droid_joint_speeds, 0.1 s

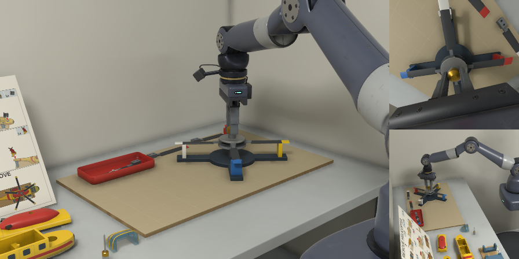R joints 11 68 36 0 76 104, 696 -120 96, 0 0 -100, 91 -41 0, 26. Torso joints 508. Base. Camera -384 719 533, 79 -53 -31, -56 -83 -1

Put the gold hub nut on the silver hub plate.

[0.00, -0.01, 0.02, 0.00, -0.03, 2.05, 1.00, 0.000, 0.000, 0.000, 0.00]
